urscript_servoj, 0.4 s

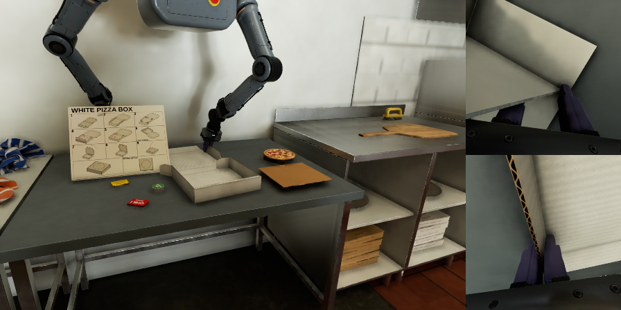R joints -37 6 -9 94 2 -33 15, 227 -213 19, 40 6 -92, 9 99 10, 10. L joints 52 27 -115 66 -60 -16 47, 313 297 34, -25 26 -93, 97 4 -24, 43. Torso joints 680. Base. Camera -1005 527 461, 76 -57 -31, -59 -81 2
servoj([-0.6426, 0.1016, -0.1488, 1.6392, 0.0296, -0.5778, 0.2665]) # right
rq_move(228) # right
servoj([0.9162, 0.4668, -2.0126, 1.1590, -1.0520, -0.2862, 0.8181]) # left
rq_move(138) # left
set_torso([0.680])
set_base([0.000, 0.000, 0.0000])

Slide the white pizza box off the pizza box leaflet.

servoj([-0.6431, 0.1214, -0.1483, 1.6149, 0.1223, -0.5884, 0.2144]) # right
rq_move(254) # right
servoj([0.9147, 0.4707, -2.0473, 1.1408, -1.0575, -0.3248, 0.7915]) # left
rq_move(146) # left
set_base([0.000, 0.000, -0.0001])
